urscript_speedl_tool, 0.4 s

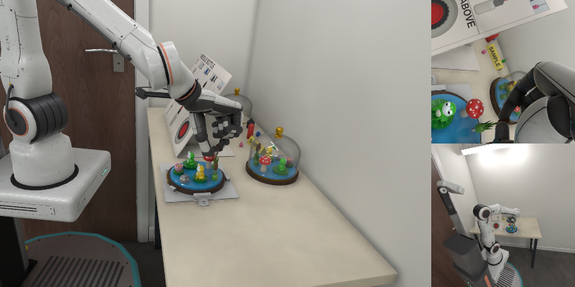R 46 361 731, 31 95 -9, 59 -12 80, 0, tips 25 52 154, 27 78 157, 9 64 89, -14 61 79, -31 59 72. Base. Camera 1233, 4 42 91, 100 -9 0

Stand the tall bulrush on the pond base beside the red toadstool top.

speedl(in_tool([0.005, -0.002, 0.024, 0.00, 0.00, 0.00]), a=5)
rq_move(255)
set_thumb([0.000, 0.000, 0.000])
set_index([0.000, 0.000, 0.000])
set_middle([0.000, 0.000, 0.000])
set_ring([0.000, 0.000, 0.000])
set_little([0.000, 0.000, 0.000])
set_base([0.000, 0.000, 0.000])
